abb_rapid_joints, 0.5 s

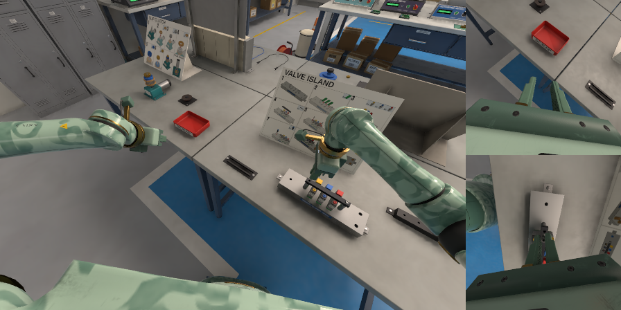R joints 51 34 -49 100 104 -133 -162, 471 -202 122, 0 0 -100, 98 -18 0, 9. L joints 87 71 -103 123 53 -65 -90, 502 320 177, 64 1 -77, 0 -100 -1, 30. Torso joints 350. Base. Camera 136 11 600, 61 9 -78, 15 -99 0
T_ROB_R: MoveAbsJ [51.3,33.7,-49.5,100.1,104.4,-133.2,-162.1], vmax, fine, tool0;
T_ROB_R: g_MoveTo 8.9;
T_ROB_L: MoveAbsJ [86.9,70.8,-102.5,123.1,53.2,-65.3,-89.8], vmax, fine, tool0;
T_ROB_L: g_MoveTo 30.4;
Set_torso [350.5];
Set_base [0.0,0.0,0.0];

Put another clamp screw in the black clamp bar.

T_ROB_R: MoveAbsJ [48.6,32.3,-47.3,98.5,100.9,-132.8,-164.7], vmax, fine, tool0;
T_ROB_R: g_MoveTo 0.0;
T_ROB_L: MoveAbsJ [87.0,70.9,-102.5,123.2,53.3,-65.4,-89.8], vmax, fine, tool0;
Set_torso [349.7];
Set_base [0.0,-0.1,0.0];
